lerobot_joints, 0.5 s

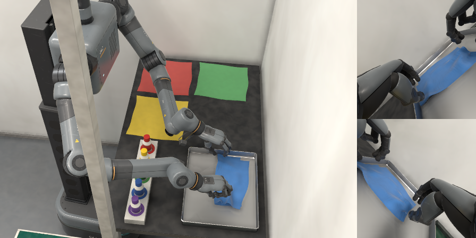R joints 13 51 -35 92 30 -23 21, 634 -292 72, 30 6 -95, 89 34 31, 29, tips 17 24 124, 26 69 124, 6 69 125, -13 40 67. L joints 35 4 -63 69 -22 -65 79, 605 -97 75, 31 4 -95, -95 2 -31, 28, tips 17 -24 124, 26 -69 124, 6 -69 125, -13 -40 66. Torso joints 742. Base. Camera 650 -1233 1492, -13 66 -74, 98 22 2
{"right_j1.pos": 13.2, "right_j2.pos": 51.1, "right_j3.pos": -34.8, "right_j4.pos": 92.1, "right_j5.pos": 30.2, "right_j6.pos": -23.4, "right_j7.pos": 20.8, "right_grip.pos": 30, "right_thumb_x.pos": 17.0, "right_thumb_y.pos": 24.0, "right_thumb_z.pos": 123.6, "right_index_x.pos": 25.5, "right_index_y.pos": 69.0, "right_index_z.pos": 124.4, "right_middle_x.pos": 5.6, "right_middle_y.pos": 69.0, "right_middle_z.pos": 124.6, "right_ring_x.pos": -13.1, "right_ring_y.pos": 40.3, "right_ring_z.pos": 66.7, "left_j1.pos": 35.1, "left_j2.pos": 3.8, "left_j3.pos": -63.1, "left_j4.pos": 69.3, "left_j5.pos": -22.2, "left_j6.pos": -64.9, "left_j7.pos": 79.4, "left_grip.pos": 30, "left_thumb_x.pos": 17.1, "left_thumb_y.pos": -24.1, "left_thumb_z.pos": 124.0, "left_index_x.pos": 25.5, "left_index_y.pos": -68.9, "left_index_z.pos": 124.2, "left_middle_x.pos": 5.6, "left_middle_y.pos": -69.1, "left_middle_z.pos": 124.6, "left_ring_x.pos": -13.1, "left_ring_y.pos": -40.3, "left_ring_z.pos": 66.4, "t1.pos": 742.3, "forward.pos": 0.0, "left.pos": 0.0, "turn_left.pos": 0.0}

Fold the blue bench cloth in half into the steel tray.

{"right_j1.pos": 23.8, "right_j2.pos": 56.9, "right_j3.pos": -39.3, "right_j4.pos": 95.3, "right_j5.pos": 44.0, "right_j6.pos": -36.8, "right_j7.pos": 19.6, "right_grip.pos": 30, "right_thumb_x.pos": 16.9, "right_thumb_y.pos": 24.0, "right_thumb_z.pos": 123.6, "right_index_x.pos": 25.3, "right_index_y.pos": 69.1, "right_index_z.pos": 124.4, "right_middle_x.pos": 5.6, "right_middle_y.pos": 69.7, "right_middle_z.pos": 124.6, "right_ring_x.pos": -13.3, "right_ring_y.pos": 40.2, "right_ring_z.pos": 66.4, "left_j1.pos": 40.1, "left_j2.pos": 5.9, "left_j3.pos": -57.7, "left_j4.pos": 75.5, "left_j5.pos": -6.0, "left_j6.pos": -71.4, "left_j7.pos": 69.1, "left_grip.pos": 30, "left_thumb_x.pos": 17.0, "left_thumb_y.pos": -24.2, "left_thumb_z.pos": 124.0, "left_index_x.pos": 25.3, "left_index_y.pos": -69.0, "left_index_z.pos": 124.2, "left_middle_x.pos": 5.6, "left_middle_y.pos": -68.8, "left_middle_z.pos": 124.3, "left_ring_x.pos": -13.4, "left_ring_y.pos": -40.4, "left_ring_z.pos": 66.0, "t1.pos": 742.3, "forward.pos": 0.0, "left.pos": 0.0, "turn_left.pos": 0.0}
